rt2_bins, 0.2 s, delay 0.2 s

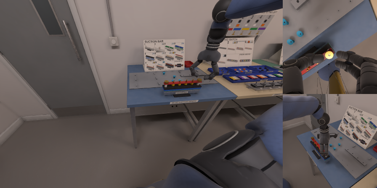R 444 -666 113, -4 -2 -100, -87 -48 5, 31, tips 0 -27 159, 15 26 160, -15 26 160. Base. Camera 128 -48 429, 69 -36 -63, -47 -88 0

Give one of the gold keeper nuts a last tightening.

0 128 128 124 128 128 129 203 128 128 128 128 128 128 128 128 128 128 128 128
